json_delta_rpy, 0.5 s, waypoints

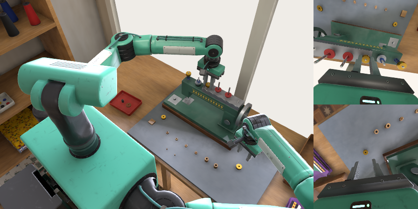R 541 -269 140, 0 0 -100, 25 97 0, 40. L 682 23 259, 0 1 -100, -2 100 1, 23. Base. Camera -33 -382 1068, 44 47 -76, 68 -73 -6

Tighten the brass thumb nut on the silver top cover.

{"right": {"position": {"x": 0.0, "y": 0.0, "z": 0.2}}, "left": {"position": {"x": -0.6, "y": 0.0, "z": -0.1}, "rotation": {"roll": -0.2, "pitch": 0.3, "yaw": -64.2}, "grip": 0.00}}
